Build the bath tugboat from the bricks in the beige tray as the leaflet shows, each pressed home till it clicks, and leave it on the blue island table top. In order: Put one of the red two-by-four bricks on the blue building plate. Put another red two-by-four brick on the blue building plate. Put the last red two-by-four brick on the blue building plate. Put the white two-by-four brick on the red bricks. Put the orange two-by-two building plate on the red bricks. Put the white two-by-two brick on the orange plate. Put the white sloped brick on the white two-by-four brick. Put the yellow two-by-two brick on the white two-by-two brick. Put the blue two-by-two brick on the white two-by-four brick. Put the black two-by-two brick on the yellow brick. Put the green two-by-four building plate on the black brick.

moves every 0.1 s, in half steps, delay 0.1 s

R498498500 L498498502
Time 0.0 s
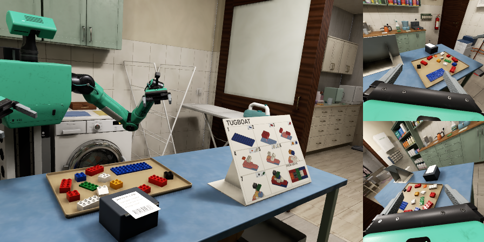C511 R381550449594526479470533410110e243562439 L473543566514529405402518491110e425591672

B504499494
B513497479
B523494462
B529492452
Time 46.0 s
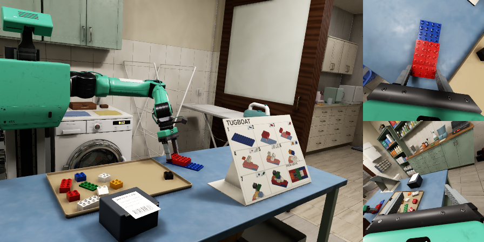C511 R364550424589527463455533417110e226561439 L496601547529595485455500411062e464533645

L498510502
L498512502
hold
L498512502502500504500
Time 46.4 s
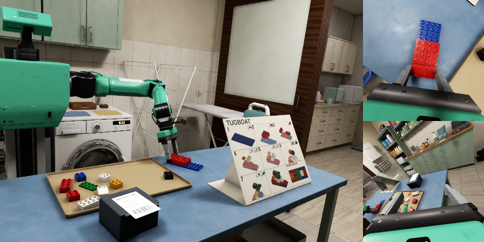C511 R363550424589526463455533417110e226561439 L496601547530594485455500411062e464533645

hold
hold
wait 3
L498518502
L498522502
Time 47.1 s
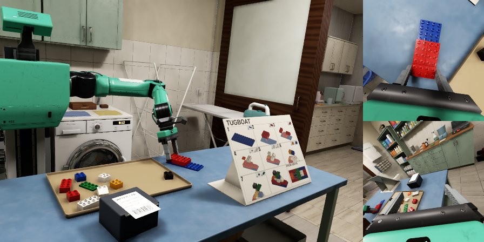C511 R364550424589527463455533417110e226562439 L496601547529595485455500411062e464533645

L498522502502500504500
L498518502502500506500
L498518502500500502500
L498516502498500496500
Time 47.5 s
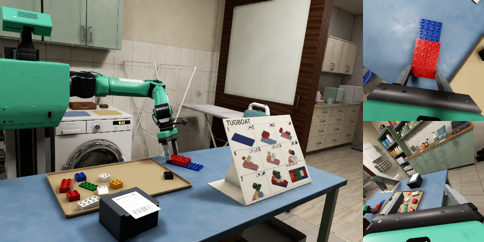C511 R363550424589526463455533417110e226562439 L496602547528595486455500411062e464533644

L498516502498500496500
hold
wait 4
L498506502
L496500500500500502511
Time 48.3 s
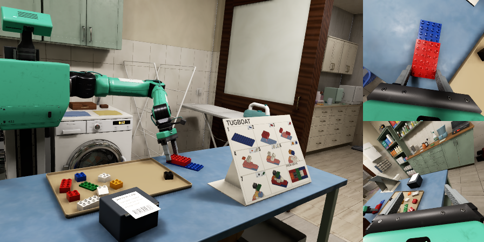C511 R363550424589526463455533417110e226562439 L496602547531594484455500411062e463533645

L496498500
hold
hold
L498494502
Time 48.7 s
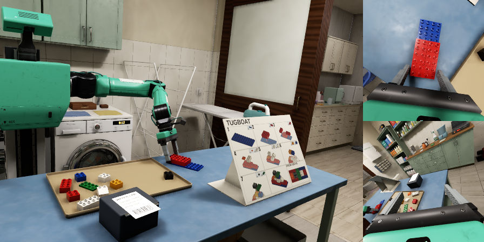C511 R364550424589527463455533417110e226561439 L496602546531594484455500411073e463533645

L500484500
L498470500
L492444495500502500500
L481426483500504500469
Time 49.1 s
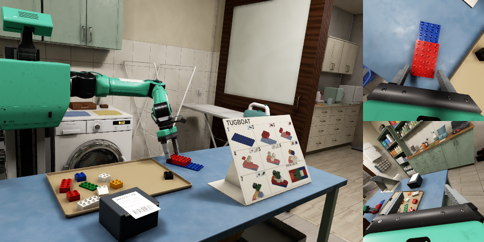C511 R364550424589527463455533417110e226561439 L496599546531594484455500411073e463533646

L457446459500510500500e518496473
L434476434500518500500e529502450
L423494423502522500500e534506434
L419498421500522500500e533506426
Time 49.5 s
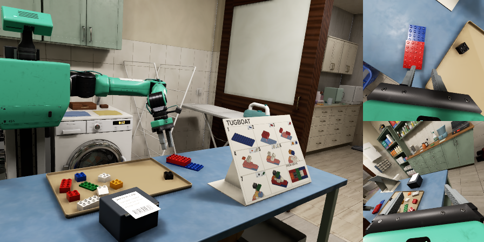C511 R364549425589527462455533417110e226561439 L488588538529594482448500415042e466532641

L419498423500520500500e531508424
L419500423500520500500e531510418
L419500423500522500500
L421498421498522500500
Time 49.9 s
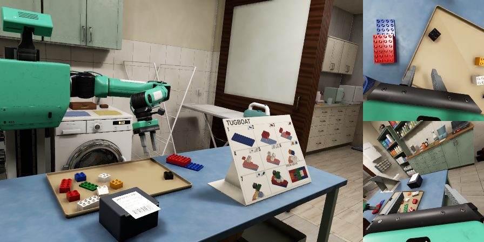C511 R364550425589527463455533417110e226562439 L470589521526594478435500424042e473534624

L421498423498522500500
L419500423500520500500
L419500423500520500500
L421500423498522500500
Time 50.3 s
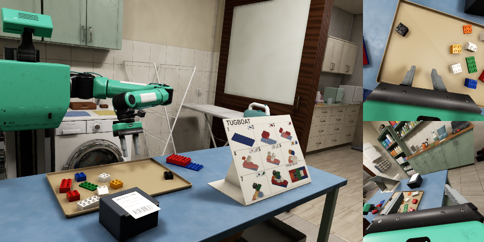C511 R364550424589527462455533417110e226562438 L453589504522594474424500435042e477536603

L421498423498522500500
L421498425500520500500e491504396
L419498423500520500500e485502395
L419500423498522500500e480504399
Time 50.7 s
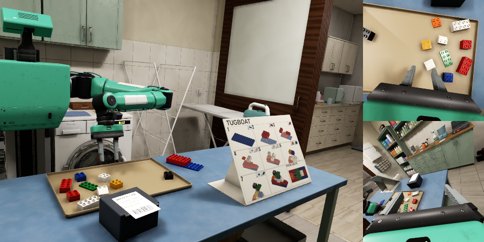C511 R364550424589527462455533417110e226562439 L436589487518594471414500448042e476538581

L421502425498522500500e471506398
L423498425498520500500e468504402
L427502430498520500500e464506410
L434508440498518500500
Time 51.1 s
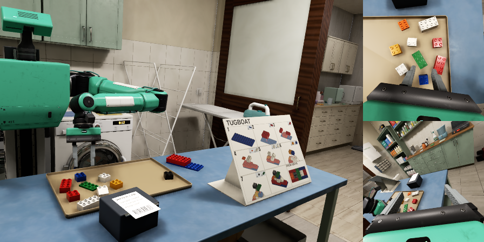C511 R364550424589527462455533417110e226561439 L419589470513594468407500462042e471538559

L460516466498510500500
L485522489498504500500
L500516500
hold
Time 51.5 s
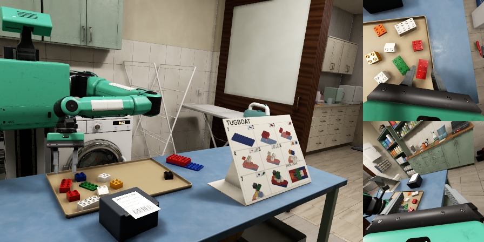C511 R363550424589527463455533417110e226561439 L409593461511594466404500471042e466541548

hold
hold
hold
hold
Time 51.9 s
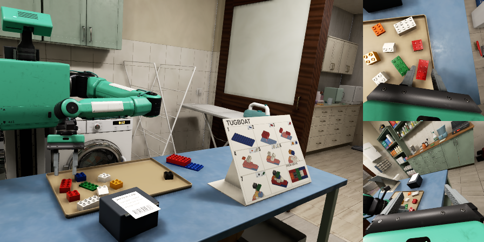C511 R363550424589527463455533417110e226561439 L409594461510593466404500471042e466541548

L502498506
hold
hold
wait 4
L500508502
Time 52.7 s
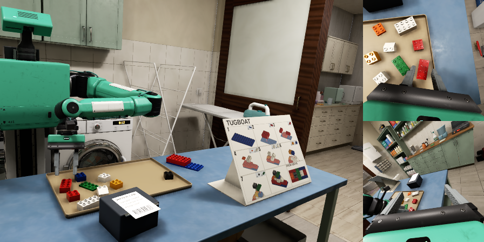C511 R364550424589527463455533417110e226561439 L410594461510593466404500471042e466541549

L500520502
L500530502
L500534502
L500530502
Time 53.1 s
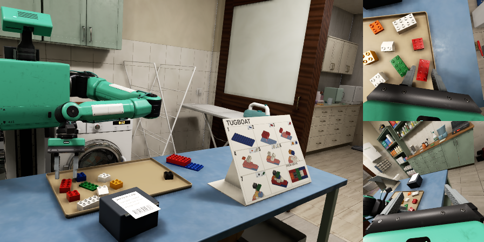C511 R364550424589527463455533417110e226561439 L410598461511593466404500471042e466544549

L500520502
L500508502
L500502504
hold
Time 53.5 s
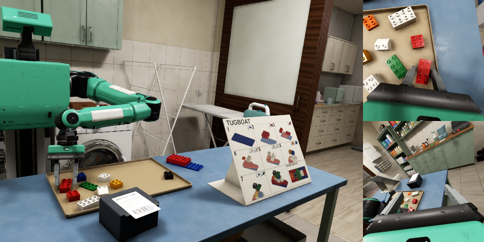C511 R364550424589527463455533417110e226561439 L410603461510593466404500471042e465546549

L500498502502502500460
L500498502500502500460
L500498502500500500467
hold
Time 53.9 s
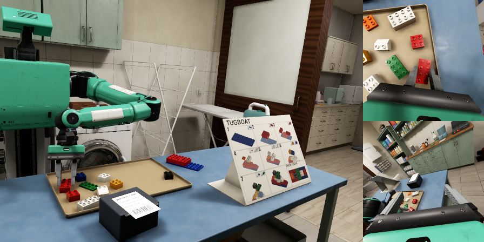C511 R364550424589527463455533417110e226561439 L410603461510594466404500472031e465546549

L500492502
L500480502
L506460508500498500500
L521440517500496500500
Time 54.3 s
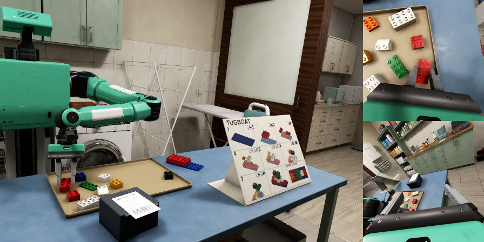C511 R364550424589527463455533417110e226561439 L410601461510594467404500471030e465545549

L544444531500492500500e522466539
L569470548500486500500e530480564
L588492559500482500500e533492584
L594498562500480500500e530498590
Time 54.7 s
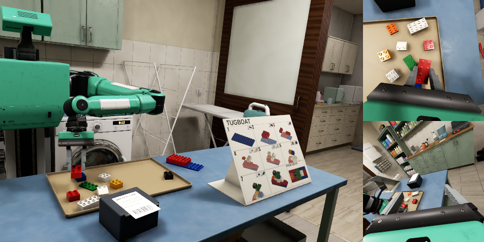C511 R363550424589526463455533417110e226561439 L419591467513594467406500465030e470540557

L592498562500480500500e524492587
L590498562500482500500
L590498562500482500500
L590498562500480500500
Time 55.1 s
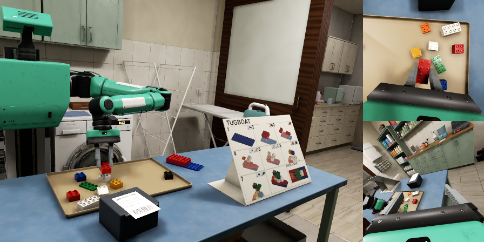C511 R364550424589527463455533417110e226561439 L439591480517594469412500452030e476538578

L590498560500480500500
L590496560500482500500
L592496562500482498500e499488576
L590498562500480498500e497486572
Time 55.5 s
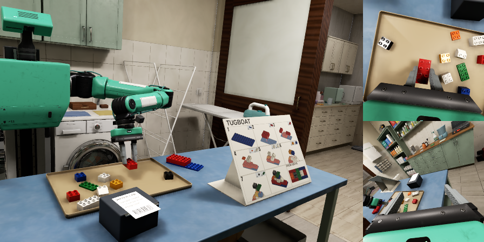C511 R364550424589527463455533417110e226561439 L459591493521594472420500440030e477538596

L590498562500480500500
L590498562502480500500
L590496560500482500500
L590498562500482500500
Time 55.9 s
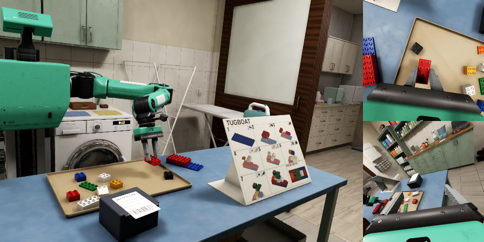C511 R364550424589527463455533417110e226562439 L479591506525594475430500429030e476536612

L590498562500480498500
L588496561500480498500e490490537
L588496561500482500500
L588496561500482500500
